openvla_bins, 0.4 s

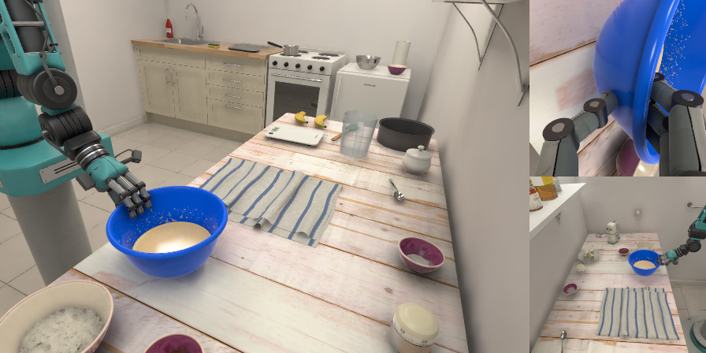R -267 70 631, 63 78 3, 62 -48 -63, 1, tips 0 -7 121, 19 12 123, 0 8 123, -19 10 123. Camera 461, 5 -87 -48

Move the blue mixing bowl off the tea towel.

130 123 125 128 128 128 0 128 138 119 128 122 125 128 123 125 128 121 125
